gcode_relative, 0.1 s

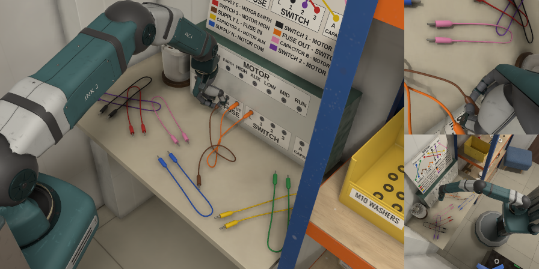R 718 -181 870, 11 -64 -76, 31 75 -59, 1, tips 18 35 106, 19 56 108, 7 46 62. Base. Camera -258 -393 1717, 69 19 -70, 27 -96 1

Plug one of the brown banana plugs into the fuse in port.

G91 G1 X0.0 Y0.0 Z0.0 A0.0 B0.0 C0.0 S0.0
